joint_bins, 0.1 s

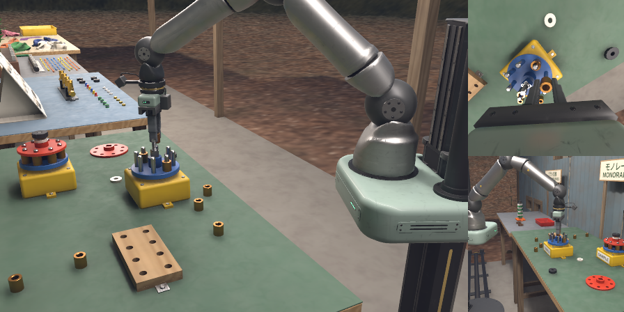R joints 13 40 -2 83 2 57 -7, 617 -149 152, 0 0 -100, -15 -99 0, 23. Torso joints 524. Base. Camera 434 1013 527, -3 -94 -35, -100 3 0

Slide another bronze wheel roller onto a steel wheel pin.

128 130 128 129 128 126 128 0 128 128 128 128
